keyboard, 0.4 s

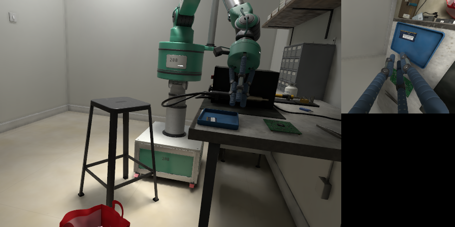R 207 111 658, -18 75 -64, -73 33 60, 19. Camera 938, 2 24 97, 100 -8 0

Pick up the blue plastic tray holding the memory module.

> d1 f33 s15
